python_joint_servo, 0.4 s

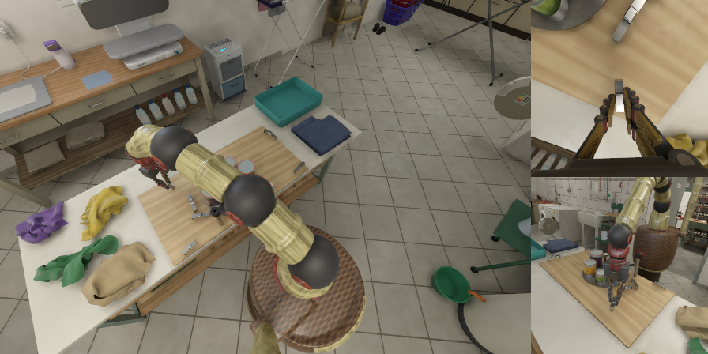R joints -19 56 18 57 0 49 -13, 751 249 88, 0 0 -100, -53 85 0, 17. Torso joints 327. Camera 37 155 1003, 42 -31 -85, -59 -80 1
arm.servo_j([-0.331, 0.974, 0.311, 0.989, 0.001, 0.856, -0.223])
arm.gripper.move(0.017)
torso.move(0.327)

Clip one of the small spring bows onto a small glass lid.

arm.servo_j([-0.267, 0.818, 0.374, 1.145, -0.002, 0.796, -0.571])
arm.gripper.move(0.008)
